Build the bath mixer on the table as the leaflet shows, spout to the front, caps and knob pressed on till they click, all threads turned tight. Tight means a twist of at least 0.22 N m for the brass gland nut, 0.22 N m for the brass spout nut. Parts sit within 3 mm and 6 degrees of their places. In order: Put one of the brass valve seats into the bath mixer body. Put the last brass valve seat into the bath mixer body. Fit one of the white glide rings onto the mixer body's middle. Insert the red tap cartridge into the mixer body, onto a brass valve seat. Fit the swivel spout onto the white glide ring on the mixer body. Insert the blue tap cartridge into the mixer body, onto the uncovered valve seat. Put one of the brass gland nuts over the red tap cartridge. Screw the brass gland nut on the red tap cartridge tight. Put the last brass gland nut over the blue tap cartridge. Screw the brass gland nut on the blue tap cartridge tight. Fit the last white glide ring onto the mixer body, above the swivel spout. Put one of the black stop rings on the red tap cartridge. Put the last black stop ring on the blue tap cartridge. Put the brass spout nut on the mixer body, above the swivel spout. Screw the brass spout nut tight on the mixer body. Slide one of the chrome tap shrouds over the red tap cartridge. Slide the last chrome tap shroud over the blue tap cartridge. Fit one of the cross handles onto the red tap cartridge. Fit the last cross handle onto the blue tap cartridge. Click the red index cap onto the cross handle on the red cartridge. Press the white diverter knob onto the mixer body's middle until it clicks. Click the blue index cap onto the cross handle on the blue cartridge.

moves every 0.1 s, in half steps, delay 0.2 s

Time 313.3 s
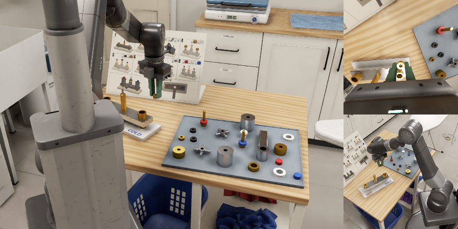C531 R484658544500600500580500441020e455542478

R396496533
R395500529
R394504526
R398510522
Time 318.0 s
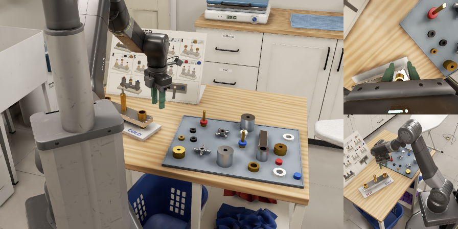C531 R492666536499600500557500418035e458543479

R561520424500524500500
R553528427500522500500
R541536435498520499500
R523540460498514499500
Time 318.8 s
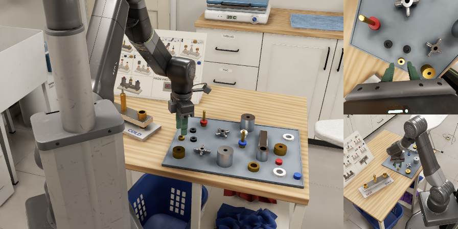C531 R510679513500600500533500406035e472544475

hold
hold
hold
R497498500
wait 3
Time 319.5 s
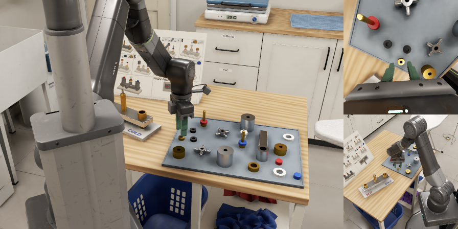C531 R510679513500600500533500406035e472544476

R500512497
R501526496
R500530497
R500522500500500500500
R498512499
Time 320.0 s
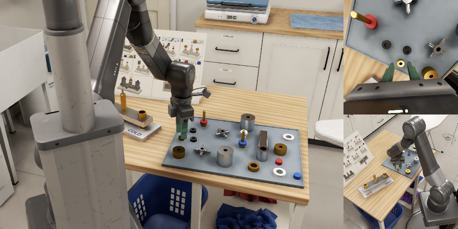C531 R511683513500600500533500406035e473546478

hold
hold
hold
R500498497500500500473
hold
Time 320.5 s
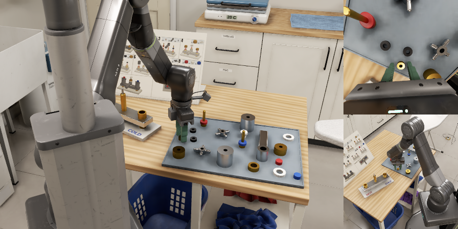C531 R511685513500600500533500406035e474548480

hold
hold
hold
hold
R496486502500498500500
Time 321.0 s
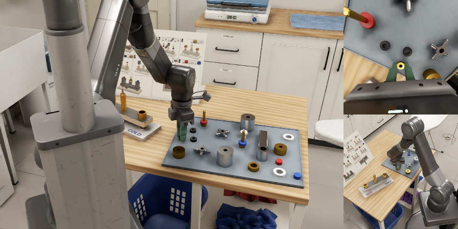C531 R511685513500600500533500406019e474548480

R492462504500492500500
R474444509500482500500
R449436520500472500500
R429436532500466500500
R420442537500462500500
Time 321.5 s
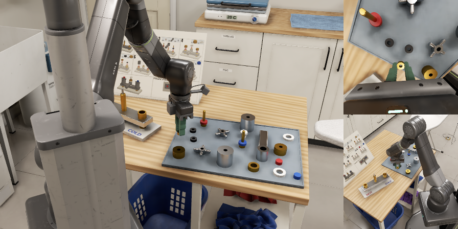C531 R508678514500600500539500408019e471544476

R415450539500462500500
R413458539500464500500
R415468539500466500500
R424484535500470503500
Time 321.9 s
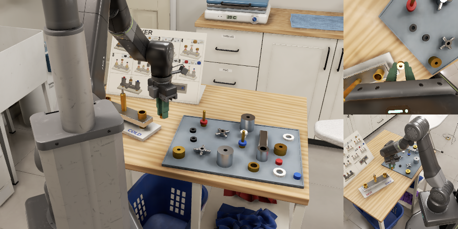C531 R492666522501600500563500422019e458538471

R445502525500476503500
R471520512500486500500
R490522502500494500500
R498512499
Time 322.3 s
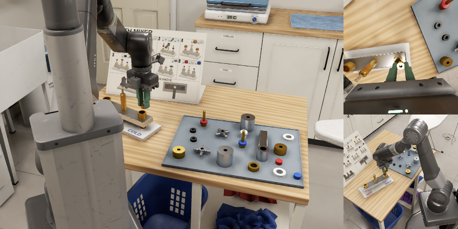C531 R476662530500600500579500438019e450537471

hold
hold
hold
hold
R500498497
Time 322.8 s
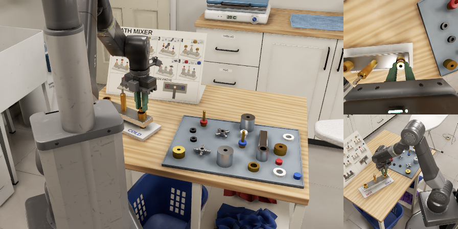C531 R475665530500600499580500440019e450538474

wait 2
R500502497
R500506497
R500510497
R500512497
R500508497
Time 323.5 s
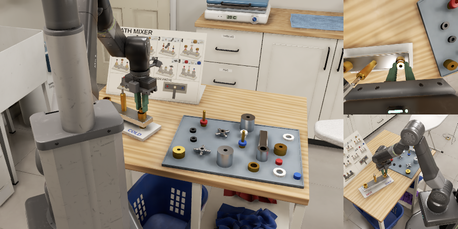C531 R475666530500600500580500440019e450538474

hold
hold
R500498497
R500494497
R498492499
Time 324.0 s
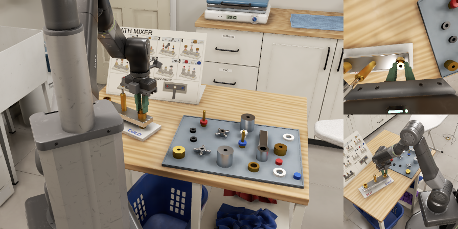C531 R475667530500600500580500440019e450539475

hold
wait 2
R498500496
R498502496
R498506499
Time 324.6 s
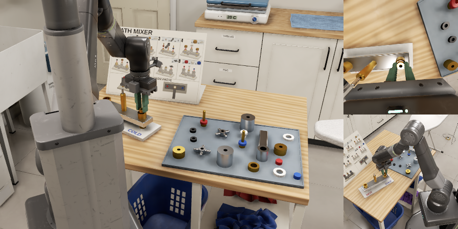C531 R475666530500600499580500440019e450539474

R498508499
hold
R498506499502498501500
hold
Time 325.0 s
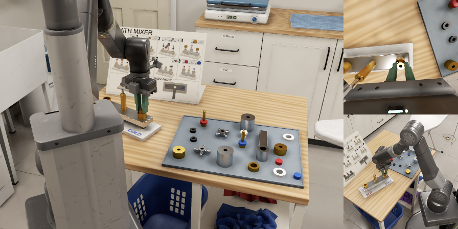C531 R475667530500600499580499440019e450539475

hold
R500498497
R500494497
R498492499
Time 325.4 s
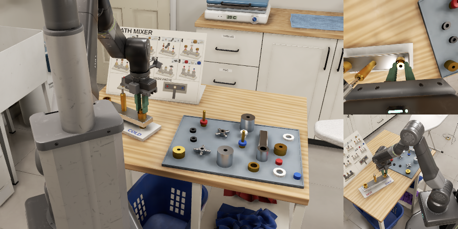C531 R475667530500600500581500441019e450539475

hold
hold
hold
R500500497
R501502498
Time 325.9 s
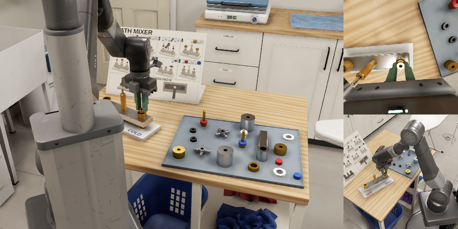C531 R475666530500600500581500441019e450539474

R501506498
R498508499
hold
hold
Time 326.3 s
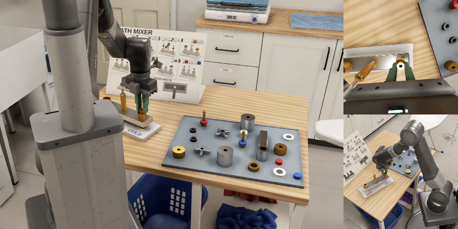C531 R475667530500600500581500441019e450539475

R498500499
R500494497
R500492497
hold
hold
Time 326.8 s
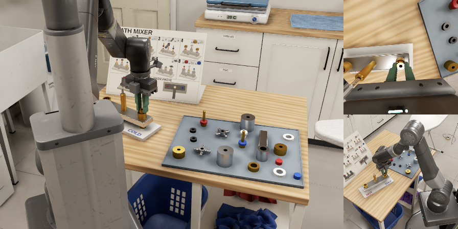C531 R475667530500600500581500441019e450539474

hold
R497500497
R495502496
R497506497
R500508497
hold
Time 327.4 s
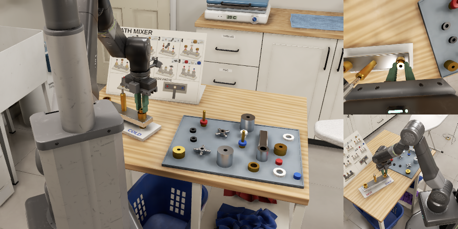C531 R475667530500600500581500441019e450539474

R497500497501500498500
hold
hold
R500498497500502500533
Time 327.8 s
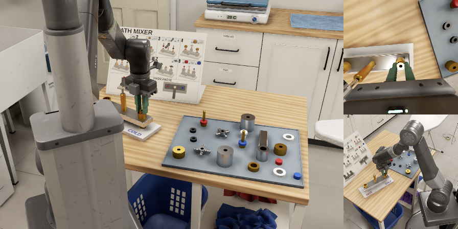C531 R475668530500600500581500441019e450539475

hold
R500498497500500500500
hold
hold
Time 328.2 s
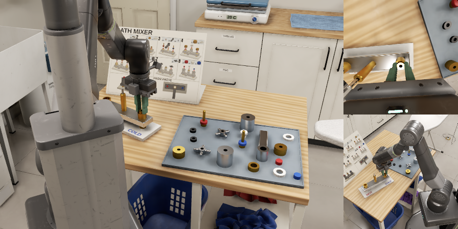C531 R475668530500600500580500440019e450539475

hold
R500496497
R503480497
R509462492
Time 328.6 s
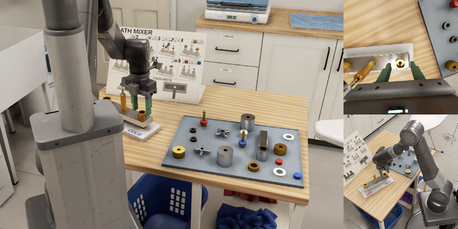C531 R475668530500600500580500441052e450539475

R536458473
R563466456500502500500
R583478444500506500500
R591488441500510500500
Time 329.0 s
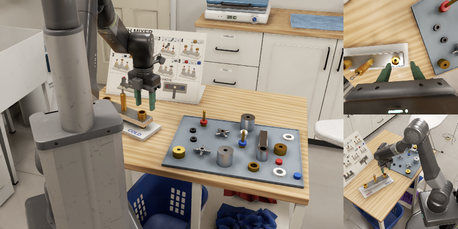C531 R480661527500600500580500440052e451536470

R594494441500510500500
R595498439498510499500
R595500439498510499500
R594502441500510497500
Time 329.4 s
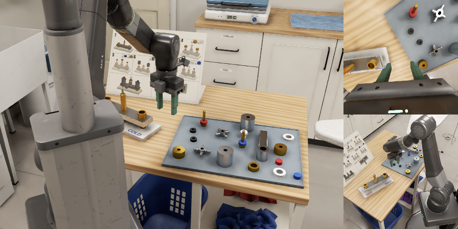C531 R500659514499600500576501435052e460534463

R594504441501510498500
R596504442500510500500
R596504442498512499500
R594506443498510499500
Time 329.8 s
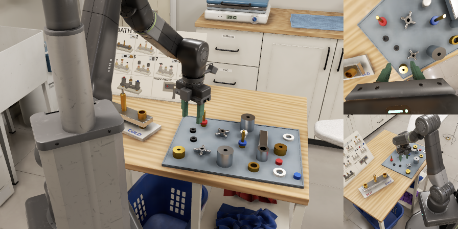C531 R522660501500600501571501430052e470535460

R594508443498510499500
R594508443500510497500
R594510443500510497500
R594512443500512500500
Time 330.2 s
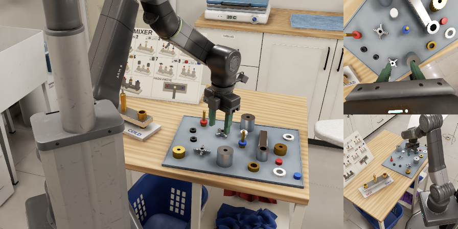C531 R543661489500600500565500424052e482538457

R595514446500512500500
R595514446498510499500
R593520448500510497500
R592528449501510498500
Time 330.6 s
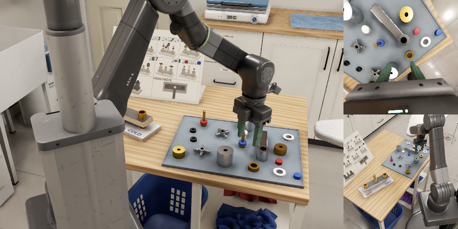C531 R564664477499600500559501419052e496544454

R578538456500510500500
R562548466498508499500
R533550483
R509544495500502497500
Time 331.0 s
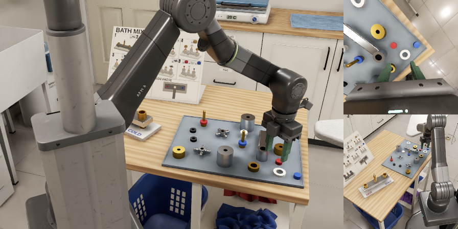C531 R583671467499600500552501415052e510554451

R499524502
R497508500
R497498500500500500500
R497498500
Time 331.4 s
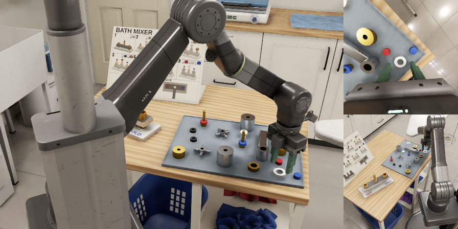C531 R586679465500600500551500414052e516560452

hold
hold
hold
R497498503
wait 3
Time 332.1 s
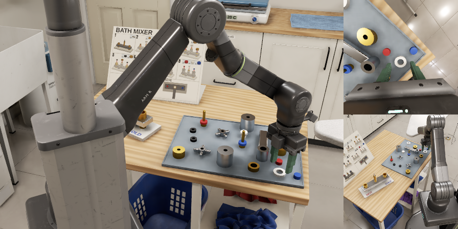C531 R586679465500600500551500414052e516560452

R497512500
R497526500
R497530500
R497526500
hold
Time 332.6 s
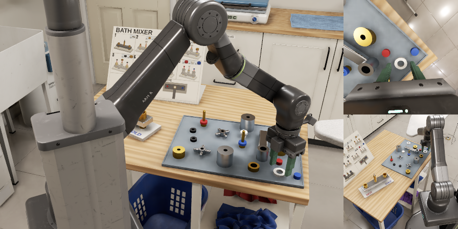C531 R586683465500600500551500414052e517561452

R497502500
hold
hold
R497500500500500500474
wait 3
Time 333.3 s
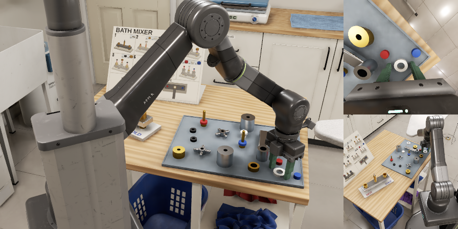C531 R586686465500600500551500414052e519563453

hold
hold
R499494502
R495474503500500500490
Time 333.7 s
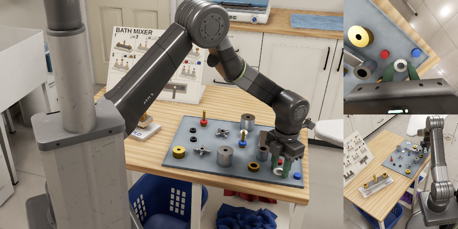C531 R585686465500600500551500414034e519563453

R485452508
R459440523500496500500
R433440540500492500500
R418446548500492500500
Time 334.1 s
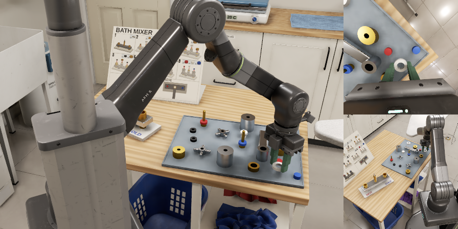C531 R583679467500600500551500414034e516560453

R412454552500492500500
R411460553500492500500
R410462555500492500500
R407466555500490503500
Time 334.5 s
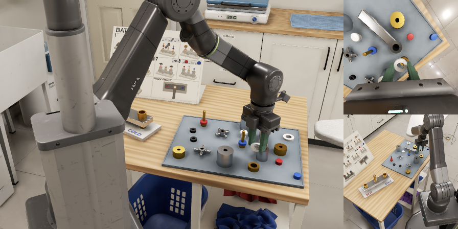C531 R566668477501600500557500418034e502549455

R407468555500490503500
R407470555500492500500
R407470555500492500500
R407472555502492501500
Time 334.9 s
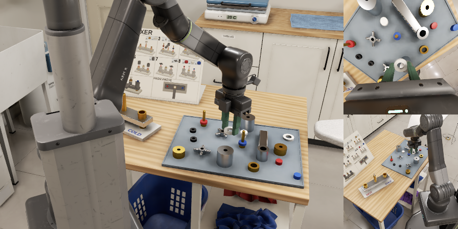C531 R546661490500600500562500422034e487541457

R410474555502492501500
R407474555500490500500
R407474555500490500500
R405476554502492501500
